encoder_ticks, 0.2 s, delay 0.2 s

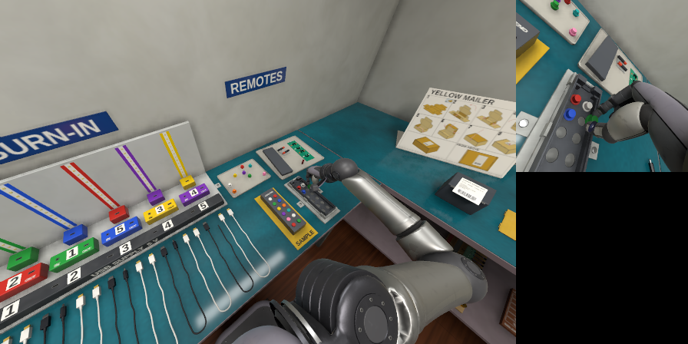R joints 122 125 61 116 -115 -60 14, 344 -475 52, 0 0 -100, 95 -30 0, 3, tips 13 27 105, 14 48 106, 5 37 58, -8 35 51. Torso joints 718. Base. Head -36 47. Camera 114 -50 591, 55 -40 -73, -59 -81 0
3442,3468,2740,3367,736,1364,2209,3,13,27,105,14,48,106,5,37,58,-8,35,51,718,0,0,2048,1638,2580

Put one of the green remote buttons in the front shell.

3442,3463,2735,3363,734,1367,2212,0,14,33,104,14,43,105,5,37,58,-8,35,51,718,0,0,2048,1638,2580
